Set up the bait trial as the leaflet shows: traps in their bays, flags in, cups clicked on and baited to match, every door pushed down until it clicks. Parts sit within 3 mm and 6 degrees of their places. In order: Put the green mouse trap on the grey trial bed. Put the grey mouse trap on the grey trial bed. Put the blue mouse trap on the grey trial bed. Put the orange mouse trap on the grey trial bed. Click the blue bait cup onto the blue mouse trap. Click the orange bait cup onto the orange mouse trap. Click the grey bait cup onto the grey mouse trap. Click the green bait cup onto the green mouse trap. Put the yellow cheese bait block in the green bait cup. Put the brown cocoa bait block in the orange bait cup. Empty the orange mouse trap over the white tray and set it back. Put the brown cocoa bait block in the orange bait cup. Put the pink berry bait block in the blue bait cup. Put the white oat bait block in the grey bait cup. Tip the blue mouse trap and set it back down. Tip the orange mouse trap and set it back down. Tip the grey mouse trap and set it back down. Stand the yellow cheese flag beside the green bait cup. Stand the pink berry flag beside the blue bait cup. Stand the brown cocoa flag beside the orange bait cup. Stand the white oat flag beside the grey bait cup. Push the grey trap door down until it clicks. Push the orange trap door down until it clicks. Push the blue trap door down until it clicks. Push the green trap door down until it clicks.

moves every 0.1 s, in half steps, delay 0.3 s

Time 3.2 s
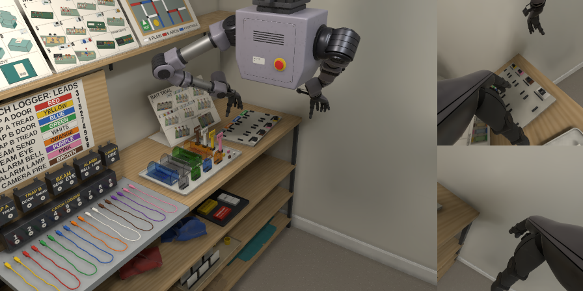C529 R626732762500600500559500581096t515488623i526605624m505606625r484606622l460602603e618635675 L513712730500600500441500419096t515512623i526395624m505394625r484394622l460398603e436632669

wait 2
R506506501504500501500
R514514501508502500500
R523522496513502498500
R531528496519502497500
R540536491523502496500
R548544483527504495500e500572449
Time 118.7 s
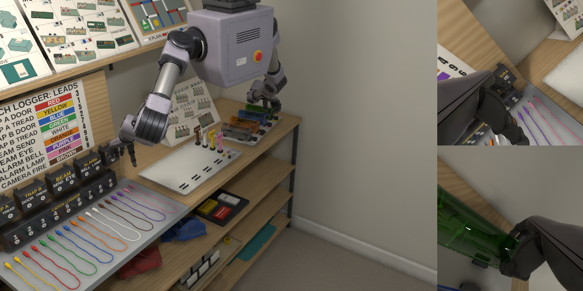C529 R570750804516598491564497576039t514519624i524581625m505565623r487569621l467569609e562669716 L397712612500600500569500427096t515512623i526395624m505394625r484394622l460398603e444632526

hold
Rt504525494i498481497
hold
hold
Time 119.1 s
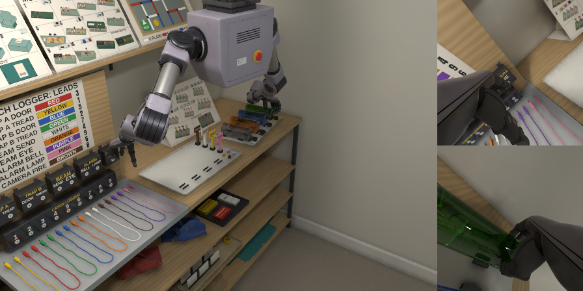C529 R570751804516598491564496576039t513518624i524580625m505565623r487569621l467569609e562669716 L397712612500600500569500427096t515512623i526395624m505394625r484394622l460398603e444632526

R499506496t502512498i499490499
R498500498t501500500i500499500
R500498498t500499500i500499500m500501500r500501500l500501500
R500496500t500499500i500499500
R500490500t500499500i500501500m500502500r500502500l500502500
R500480500t500499500m500502500r500502500l500502500
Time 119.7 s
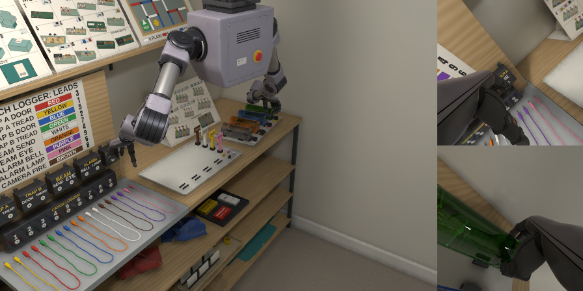C529 R570750804516598491565496576040t513518624i524582625m505565623r487569621l467569609e562669716 L397712612500600500569500427096t515512623i526395624m505394625r484394622l460398603e444632526

R500470500t500495500i500504500m500506500r499506500l499505500
R500462500t501493500i501507500m500514501r499512500l498511500
R500454500t502491500i501510500m500518502r499514500l497516500
R498450498t502490500i501511500m500518501r499515500
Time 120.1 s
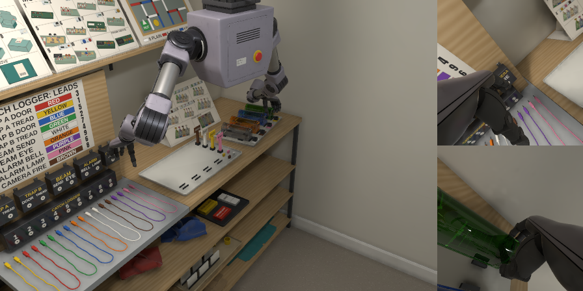C529 R570748804515598491564497576044t513516624i524583625m505567623r487570621l467571609e564669716 L397712612500600500569500427096t515512623i526395624m505394625r484394622l460398603e444632525

R498456498t501489500i501510500m500515501r499514500l498509499
R498468500t501490500i501509500m500512500r499511500l499506498
R498484500i500504500l499505498
Ri500500499l499504499
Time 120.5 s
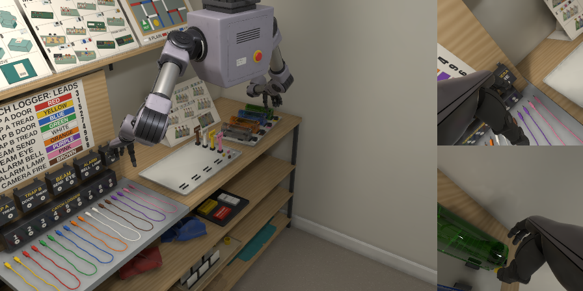C529 R570739804516598491564497576067t514507624i525593625m505585625r486585621l464587609e571667714 L397712612500600500569500427096t515512623i526395624m505394625r484394622l460398603e444632525

Ri500497500r500501500l499503499
R500500500i500498500
hold
Rt500499500m500494500r500499500
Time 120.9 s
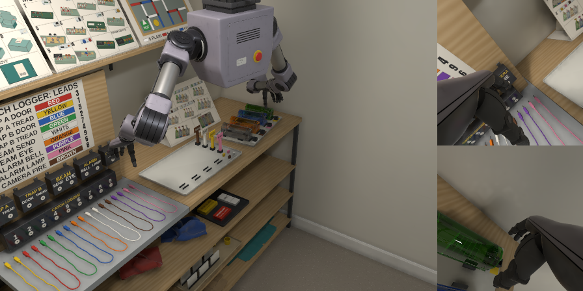C529 R570735804516598491564497576086t515497624i525601626m505596625r485596622l462593607e574666714 L397712612500600500569500427096t515512623i526395624m505394625r484394622l460398603e444632526

Rt500497500i500503500m500473492r502483498l502493503
Rt500493500i500505500m500453471r504454481l507468501
Rt500492499i500505499m500456455r504447456l511445482
Rm500475462r502464450l509452456
Rr500487467l504476453
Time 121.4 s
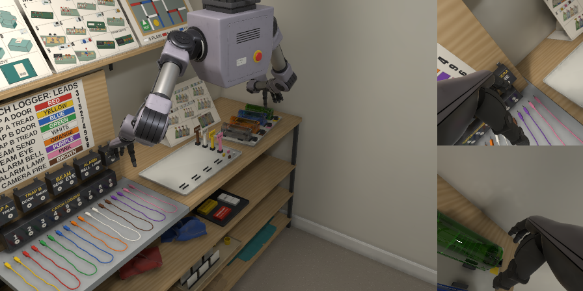C529 R570735804516598491564497576077t515493624i526602625m505569616r487576618l464584610e574666714 L397712612500600500569500427096t515512623i526395624m505394625r484394622l460398603e444632525

Rm500498493
Rm500500495r500500495l500500492
Rm500500496r500501496l500500497
hold
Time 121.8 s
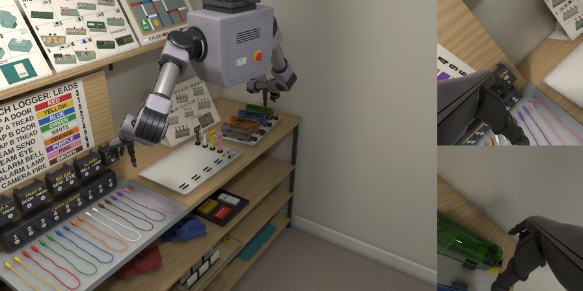C529 R570735804516598491564497576069t515488623i525601626m505544579r489539571l473537565e574666714 L397712612500600500569500427096t515512623i526395624m505394625r484394622l460398603e444632526

Rl500501498
Rt500505501i500502499
R492500488502490500500t500509502i500498500
R481498470502478498500t500511501i499495499
R469498449496462497500t500511500i499494499
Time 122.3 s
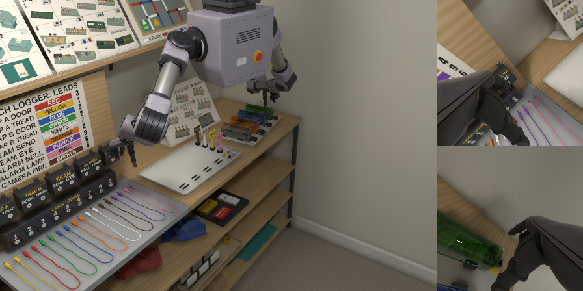C529 R570735804516598491564497576069t515488623i525601626m505544574r489540566l473537560e574666714 L397712612500600500569500427096t515512623i526395624m505394625r484394622l460398603e444632526

R457496439486448499500t500511500i499495499
R450496431480440500500t500510500i499494499
R448494429480438500500t500511500i499492500
R447496427482434501500t500511500i499490500
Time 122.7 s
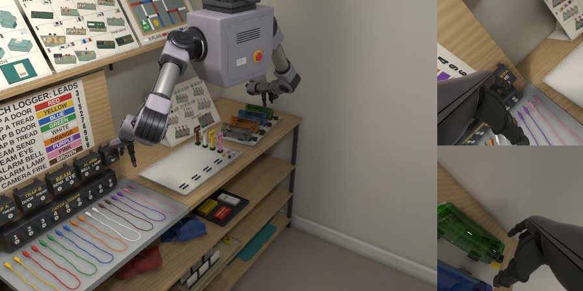C529 R566734798518598493552496585054t515499625i525594626m505544574r489540566l473537560e579666708 L397712612500600500569500427096t515512623i526395624m505394625r484394622l460398603e444632526

R449496427484434501500t500510500i499489500
R449496427485434503500t500509500i499489500
R449494425487432506500t500498500i500498500
R449494425489432506500t501511498i499487498m500500498r500500498l500500499
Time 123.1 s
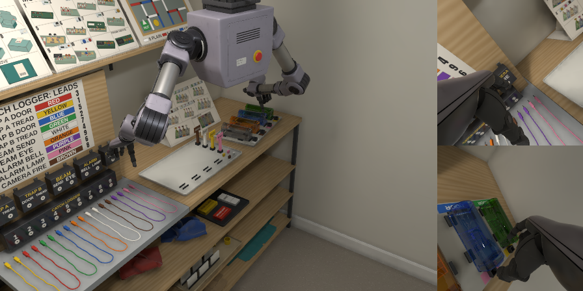C529 R555733782523597490505509599034t515514624i524583626m505544574r489540566l473537560e590664697 L397712612500600500569500427096t515512623i526395624m505394625r484394622l460398603e444632526

R451494425493432507500t500498500i500498500m500500501r500500499l500501500
R448496423494430509500t500502500i500496500m500500501l500500501
R450496423496432511500t500506499i500493499m500500501l500499500
R450494423498432512500t500501500i500500501r500500501l500499500
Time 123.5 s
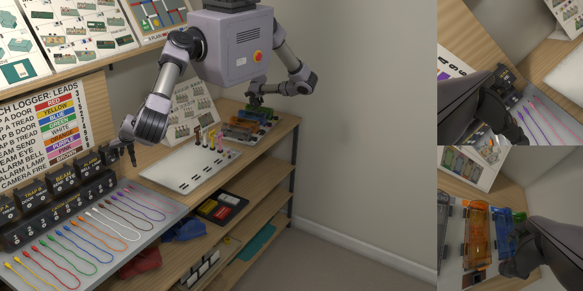C529 R544732767525597494459517590021t515521624i523572625m505544573r489540565l473538559e596660688 L397712612500600500569500427096t515512623i526395624m505394625r484394622l460398603e444632526

R450494423502432513500i500502500
R451494425503434515500
R452496424505434515500
R453496424507436516500
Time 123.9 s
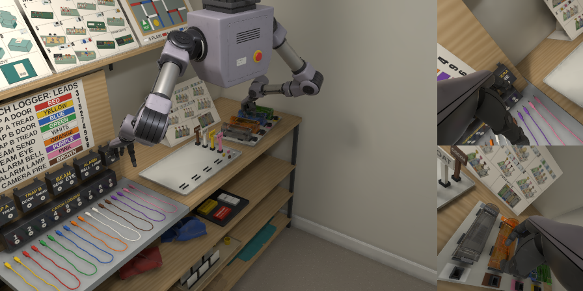C529 R535731753521598502425515564016t515524624i522567625m505544574r489540565l473537559e599658682 L397712612500600500569500427096t515512623i526395624m505394625r484394622l460398603e444632526

R452496424509438518500
R453494426511440518500
R453496424513442519500
R453496424514442521500
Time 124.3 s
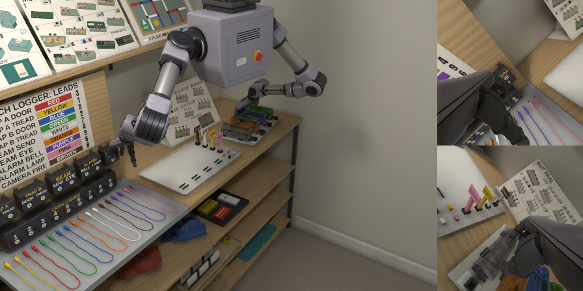C529 R525730738508599514403505524021t515521624i523572625m505544574r489540566l473537559e601657674 L397712612500600500569500427096t515512623i526395624m505394625r484394622l460398603e444632526

R452496424516444521500
R453498426518448522500
R453504424520450522500
R455524426520452522500
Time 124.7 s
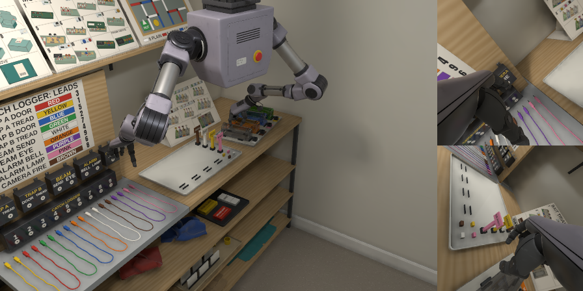C529 R514729723488597523402492483021t515521624i523572625m505544574r489540566l473537559e599658666 L397712612500600500569500427096t515512623i526395624m505394625r484394622l460398603e444632526

R456546431521456520500
R463570446517468518500
R478586465510480510500
R491578484505488505500
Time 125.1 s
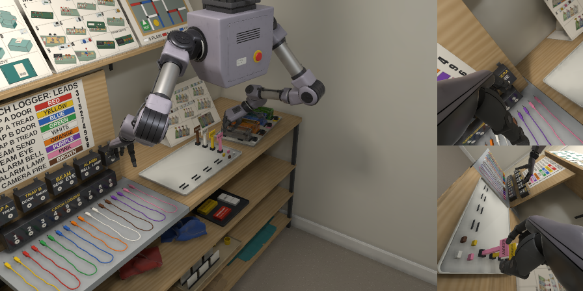C529 R504730708465589528416484448021t515521624i523572625m505544574r489540566l473537559e593660655 L397712612500600500569500427096t515512623i526395624m505394625r484394622l460398603e444632526

R495558493
R500532498
R500514500
hold
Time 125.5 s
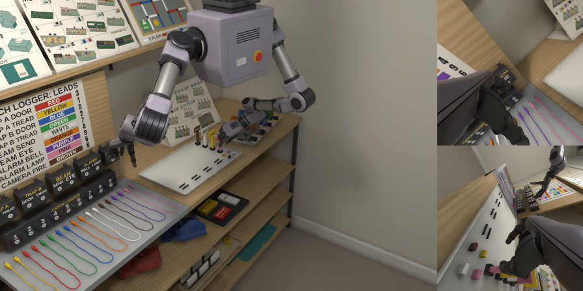C529 R499746700452583530428483433021t515521624i523572625m505544574r489540566l473537559e581667652 L397712612500600500569500427096t515512623i526395624m505394625r484394622l460398603e444632526

hold
hold
hold
hold
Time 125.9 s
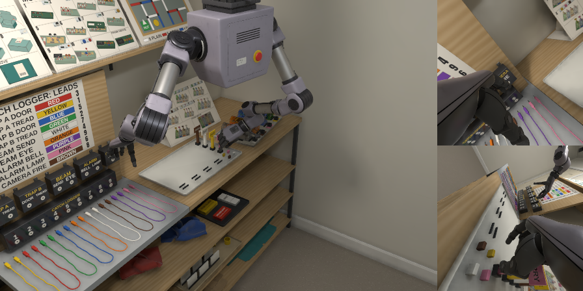C529 R499749700453583529428483433021t515521624i523572625m505544574r489540566l473537559e581667653 L397712612500600500569500427096t515512623i526395624m505394625r484394622l460398603e444632525

R500514498t500502500i500498500
R500528498t500506500i500494500
R500534500t500509500i499491500
R500532500t500511500i499490500
R500528498500502500500t500507500i499492500
R500520500t500503499i500496499m500500499r500500499
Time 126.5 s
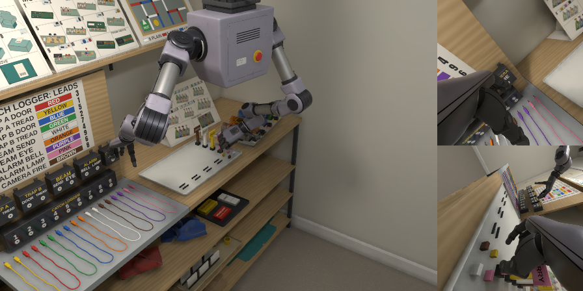C529 R499752699453583529428483433019t515523624i523570625m505544574r489540566l473537559e580668654 L397712612500600500569500427096t515512623i526395624m505394625r484394622l460398603e444632526

R500510500t500498500i500499500m500499500r500499500
R502504500t500501499i500498499m500499500
Rt500506499i499493498m500500499r500500499l500501499
R500502500t501511497i499489496m500500497r500500497l500500497
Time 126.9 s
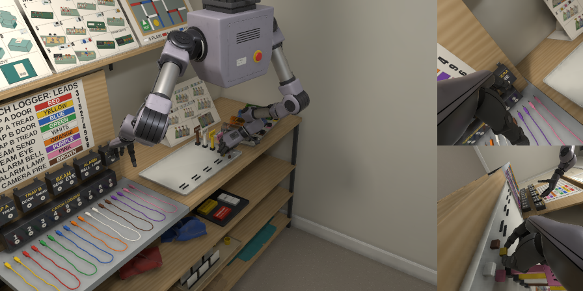C529 R499757699453583530428482433005t515532624i522561626m505544574r489540566l473537559e577670655 L397712612500600500569500427096t515512623i526395624m505394625r484394622l460398603e444632526

Rt501511497
R500500500m500500497r500500497l500500497
Rm500500497r500500497l500500498
Rt503509497m500500497l500500498
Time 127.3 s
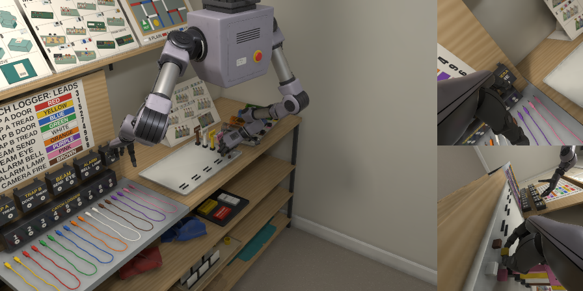C529 R499758699453583530428483433003t514533624i522559625m505543573r489540565l473538558e577670655 L397712612500600500569500427096t515512623i526395624m505394625r484394622l460398603e444632525

R500488500m500500497r500500497l500500498
R500464500
R503434507498502498500m500500497r500501497l500501498
R509412516495508495500
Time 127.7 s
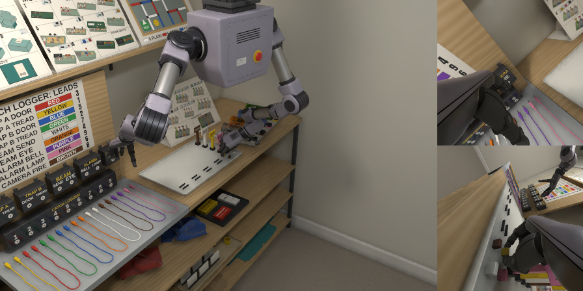C529 R499758699453583530428483433002t514533623i521559625m505543569r489540561l473537555e577670655 L397712612500600500569500427096t515512623i526395624m505394625r484394622l460398603e444632526

R520408534490518490500m500500497r500501498l500501498
R533420553485530485500
R540442569481540480500
R543470575480546476500m500501499r500501499l500501499
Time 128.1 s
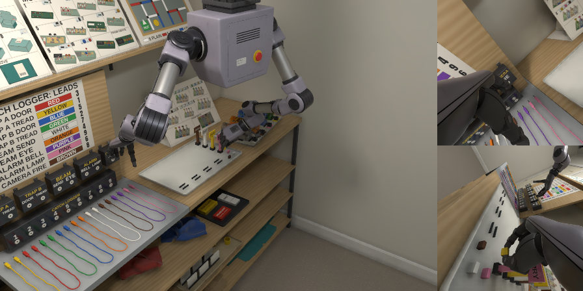C529 R499746701455584529426483435002t515533623i521559625m505543566r488540558l473538553e582666653 L397712612500600500569500427096t515512623i526395624m505394625r484394622l460398603e444632525

R544490578481550474500
R546498580483554474500
R548500580486556475500m500501499r500501499l500501500
R548500580488560475500
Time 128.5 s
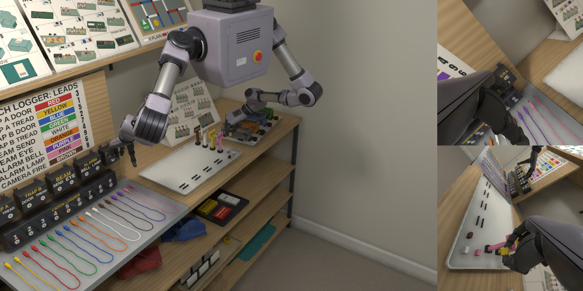C529 R508734713474593527410487458003t515533623i521559625m505543564r488541557l473539551e592661659 L397712612500600500569500427096t515512623i526395624m505394625r484394622l460398603e444632526

R546500580490562476500
R548500580492562476500
R548502580494564478500
R548502580498566479500
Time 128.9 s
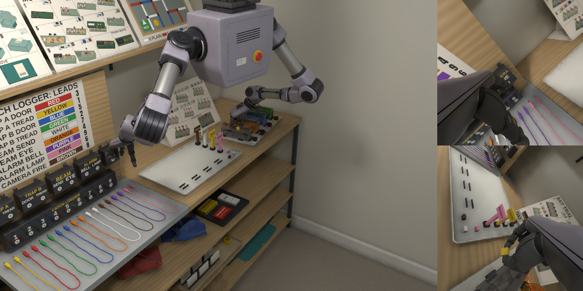C529 R520734731504598519400503502003t515533623i521559625m505545563r488543555l472540551e595662669 L397712612500600500569500427096t515512623i526395624m505394625r484394622l460398603e444632525

R549502583500568478500
R550500581502570478500
R549500583506572481500
R550502581507570483500
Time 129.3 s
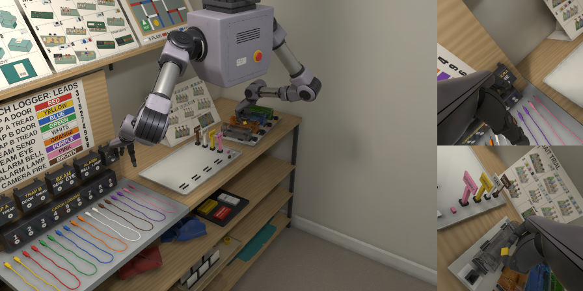C529 R530734747524597507413518545003t515533623i521559625m505545563r488543555l472540551e593664678 L397712612500600500569500427096t515512623i526395624m505394625r484394622l460398603e444632525

R552502581509570483500
R552500581513570484500
R552502579515570485500
R554502582517570485500
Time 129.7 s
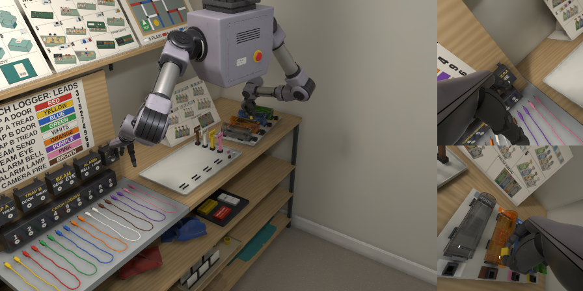C529 R540734761535593496443525578003t515533623i521559625m505545563r488543555l472540551e589666685 L397712612500600500569500427096t515512623i526395624m505394625r484394622l460398603e444632525

R554500582521568488500
R554500580523568488500
R554500578524566490500
R554500580528566491500
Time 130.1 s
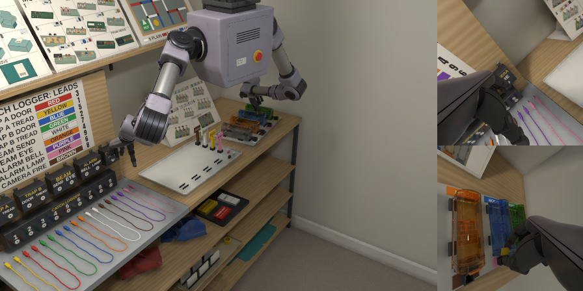C529 R552734779539591484496519598003t515533623i521559625m505545563r488543555l472540551e579670698 L397712612500600500569500427096t515512623i526395624m505394625r484394622l460398603e444632526

R553500575528562491500
R550502571528558491500
R540508557524546492500
R526522535517528495500
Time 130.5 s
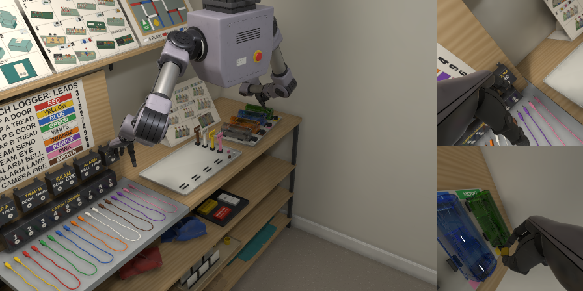C529 R563734795536591482542501591003t515533623i521559625m505545563r488543555l472540551e568670710 L397712612500600500569500427096t515512623i526395624m505394625r484394622l460398603e444632526

R511526514509512498500
R504518503
hold
hold
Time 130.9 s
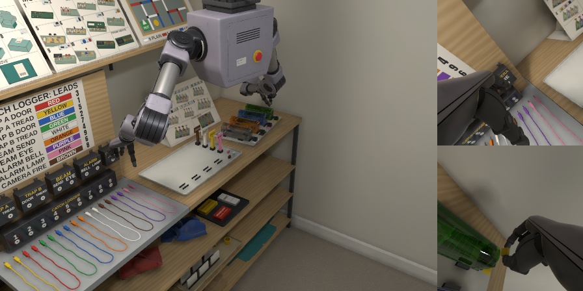C529 R570736805535592485565487575003t515533623i521559625m505545563r488543555l472540551e559669719 L397712612500600500569500427096t515512623i526395624m505394625r484394622l460398603e444632526

R500502500
hold
hold
hold
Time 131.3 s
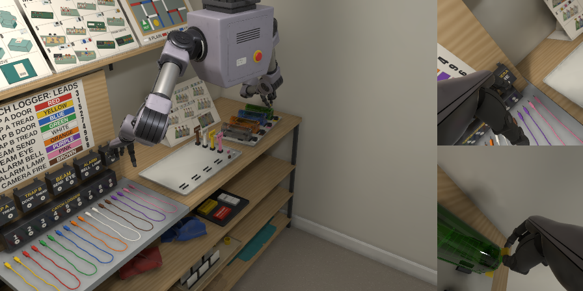C529 R570738805536592486565486575003t515533623i521559625m505545563r488543555l472540551e558669719 L397712612500600500569500427096t515512623i526395624m505394625r484394622l460398603e444632525

R503504496505502497500
R505508495507504495500
R505510493
R505508497
R504506499500500498500
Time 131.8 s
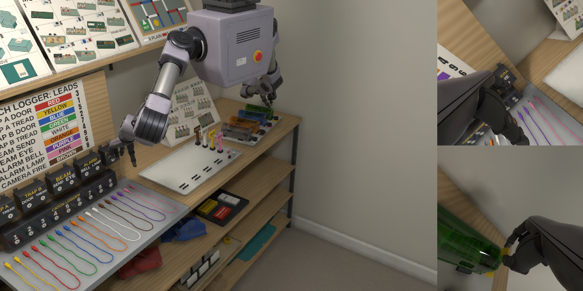C529 R570738805537592487566484574003t515533623i521559625m505545563r488543555l472540551e557669718 L397712612500600500569500427096t515512623i526395624m505394625r484394622l460398603e444632526

R502506500
R498504502497500493500
R496502501492500486500
R495502503491500484500t503510498
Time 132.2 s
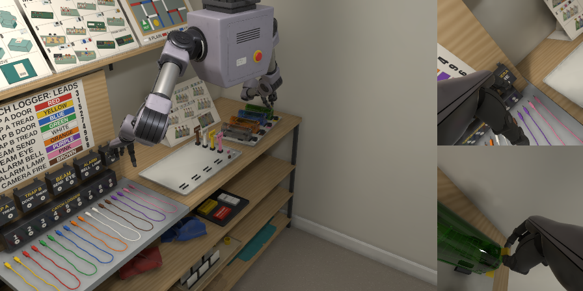C529 R571740804538592488566482573003t515533623i521559625m505545563r488543555l472540551e557670718 L397712612500600500569500427096t515512623i526395624m505394625r484394622l460398603e444632526

R495502503491500482500
R496502501491502482500
R494502501491502484500
R498500502494500491500
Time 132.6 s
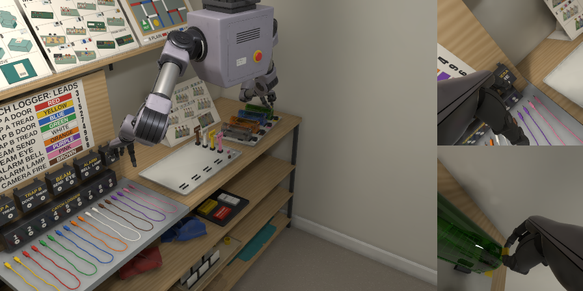C529 R571740805546587484564480574003t515533624i521559625m505545563r488543555l472540551e549668722 L397712612500600500569500427096t515512623i526395624m505394625r484394622l460398603e444632526

hold
hold
hold
hold
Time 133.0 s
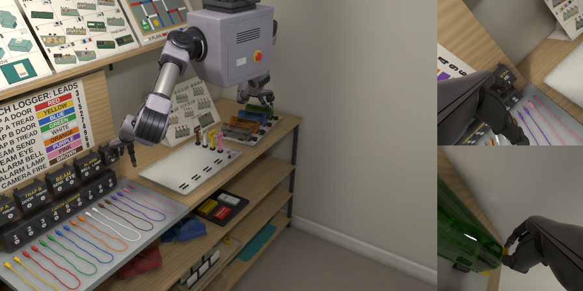C529 R570740805553582479563478574003t515533624i521559625m505545563r488543555l472540551e543667726 L397712612500600500569500427096t515512623i526395624m505394625r484394622l460398603e444632526

Rt501505499i499495499
Rt500499500i500499500
Ri500501500
Rt500499500
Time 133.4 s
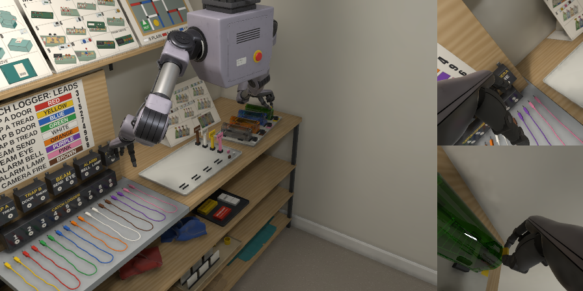C529 R571740805554582479563478575004t515533624i522559625m505545563r488543555l472540551e543667726 L397712612500600500569500427096t515512623i526395624m505394625r484394622l460398603e444632526

Ri500501500
Rt500499500i500501500
Rt500496500i500504500
hold
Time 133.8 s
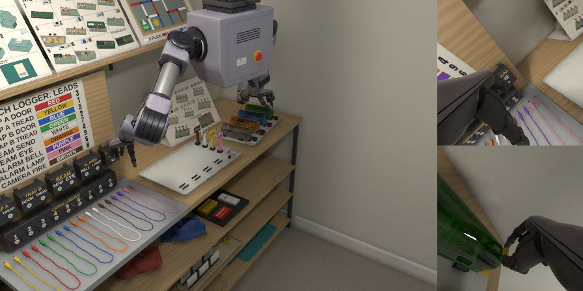C529 R571740805554582479563478575006t515531624i522560625m505545563r488543555l472540551e543667726 L397712612500600500569500427096t515512623i526395624m505394625r484394622l460398603e444632526

Rt500496500m500499503r500499503l500499502
Ri500502500m500499506r500499505l501498505
Ri500502500m500500507r500499505l501498506
Rm500500506r500499506l500499505
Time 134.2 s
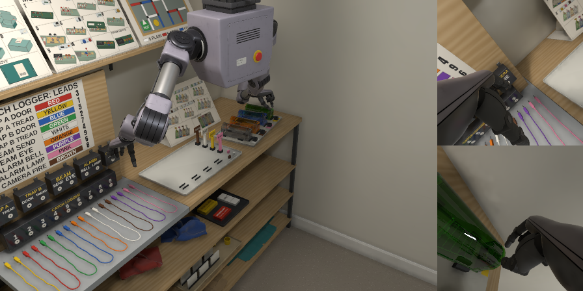C529 R571740805554582479563478575011t515528624i522564625m505545563r488543555l472540551e543667726 L397712612500600500569500427096t515512623i526395624m505394625r484394622l460398603e444632526

Rm500500506r500499505l500500504
Rr500499505l500500502
hold
hold
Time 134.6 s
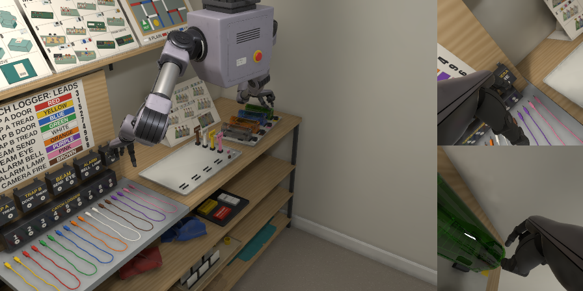C529 R571740805553582479563478575013t515527624i522566625m505544570r489541562l473538557e543667726 L397712612500600500569500427096t515512623i526395624m505394625r484394622l460398603e444632526

R500496500t500496500i500505500l500500501
R500490500t500494500i500506500
R500472500
R495456493498494500500
R483456470485478503500
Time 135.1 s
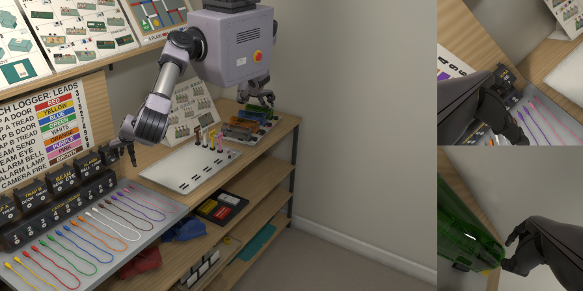C529 R571740805553582479563478575014t515526624i522567625m505544574r489540566l473538559e543667726 L397712612500600500569500427096t515512623i526395624m505394625r484394622l460398603e444632526

R468470443472462507500
R457488427466452510500
R454500422464446509500
R452504420463442511500
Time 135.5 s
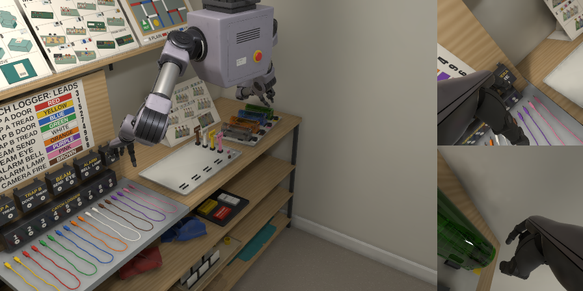C529 R569733803554582480558481579022t515521624i523572625m505544574r489540566l473538560e552670719 L397712612500600500569500427096t515512623i526395624m505394625r484394622l460398603e444632526

R453506418465438512500
R453506418467436514500
R455506418469436514500
R455504418473434515500
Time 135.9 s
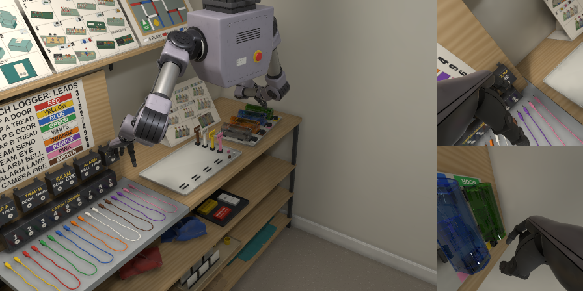C529 R560731787556580481525506597022t515521624i523572625m505544574r489540566l473538560e566673703 L397712612500600500569500427096t515512623i526395624m505394625r484394622l460398603e444632526

R453504418477434516500
R453504418478432518500
R456504420480432519500
R457504418484432521500
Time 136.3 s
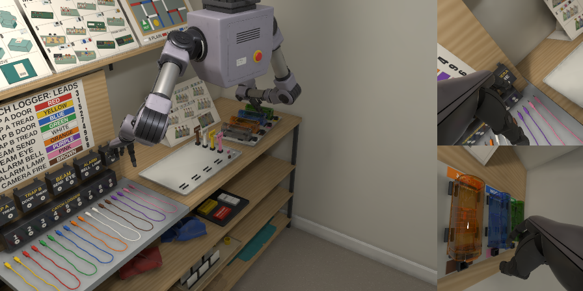C529 R550732771556582490479526594022t515521624i523572625m505544574r489540566l473538560e577673689 L397712612500600500569500427096t515512623i526395624m505394625r484394622l460398603e444632526

R457506416486432522500
R457506416490432522500
R457504418491432525500
R457504416495432526500
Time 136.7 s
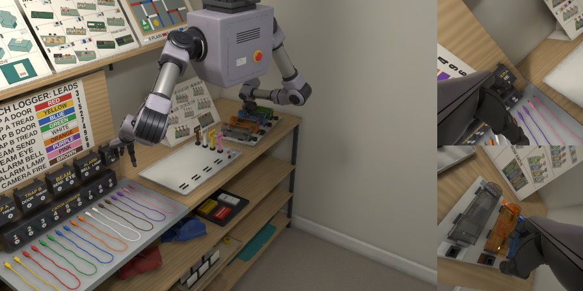C529 R541733755548588504435532569022t515521624i523572625m505544574r489540566l473538560e586668677 L397712612500600500569500427096t515512623i526395624m505394625r484394622l460398603e444632526

R459504419499436526500
R459506419501438529500
R460506421503440529500
R460506421505440529500
